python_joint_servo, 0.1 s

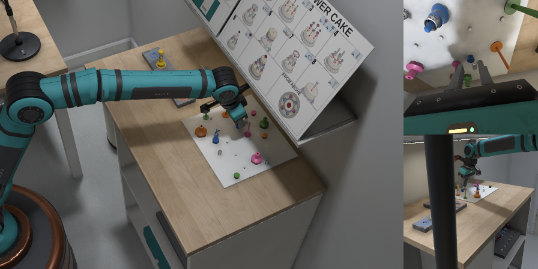R joints 15 22 79 5 59 -14, 925 -213 48, 34 -1 -94, 5 100 0, 32. Camera 226 -1099 1415, 33 52 -79, 87 -48 4
arm.servo_j([0.260, 0.384, 1.379, 0.087, 1.037, -0.240])
arm.gripper.move(0.032)

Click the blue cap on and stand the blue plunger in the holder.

arm.servo_j([0.259, 0.390, 1.381, 0.088, 1.028, -0.241])
